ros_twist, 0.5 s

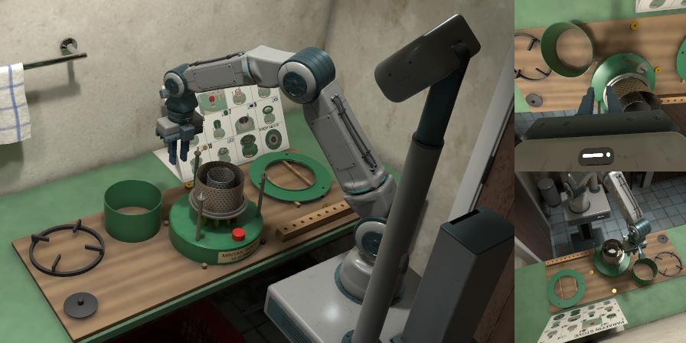R 586 214 251, 0 0 -100, 3 -100 0, 22. Base. Camera -630 977 1253, 62 -53 -58, -58 -81 12

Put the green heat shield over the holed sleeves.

twist: {linear: {x: 0.110, y: 0.032, z: -0.167}, angular: {x: 0.00, y: 0.00, z: 0.00}}
gripper: {position: 0.022}
cmd_vel: {linear: {x: 0.000, y: 0.000}, angular: {z: 0.000}}
